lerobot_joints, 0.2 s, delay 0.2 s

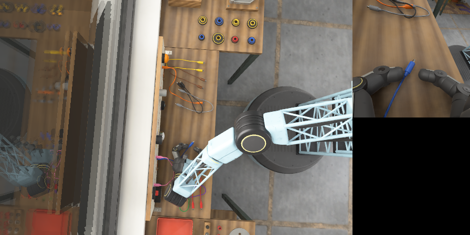R joints -5 104 47 49 95 -99 68, 710 131 13, -26 -74 -63, -96 24 11, 25, tips 0 -25 158, 30 124 157, 0 23 160, -30 125 157. Torso joints 806. Base. Camera 793 118 1467, 0 -9 -100, -100 -3 1
{"j1.pos": -5.2, "j2.pos": 103.8, "j3.pos": 47.3, "j4.pos": 49.5, "j5.pos": 95.0, "j6.pos": -98.6, "j7.pos": 68.0, "grip.pos": 16, "thumb_x.pos": 0.0, "thumb_y.pos": -25.3, "thumb_z.pos": 157.8, "index_x.pos": 30.3, "index_y.pos": 124.2, "index_z.pos": 157.1, "middle_x.pos": 0.0, "middle_y.pos": 22.9, "middle_z.pos": 159.7, "ring_x.pos": -30.3, "ring_y.pos": 124.7, "ring_z.pos": 157.0, "t1.pos": 805.8, "forward.pos": 0.0, "left.pos": 0.0, "turn_left.pos": 0.0}

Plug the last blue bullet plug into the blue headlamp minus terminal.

{"j1.pos": -4.9, "j2.pos": 103.6, "j3.pos": 46.9, "j4.pos": 50.6, "j5.pos": 94.4, "j6.pos": -98.2, "j7.pos": 67.4, "grip.pos": 16, "thumb_x.pos": 0.0, "thumb_y.pos": -25.2, "thumb_z.pos": 157.9, "index_x.pos": 30.3, "index_y.pos": 124.4, "index_z.pos": 156.9, "middle_x.pos": 0.0, "middle_y.pos": 22.8, "middle_z.pos": 159.6, "ring_x.pos": -30.3, "ring_y.pos": 124.5, "ring_z.pos": 157.2, "t1.pos": 805.8, "forward.pos": 0.0, "left.pos": 0.0, "turn_left.pos": 0.0}
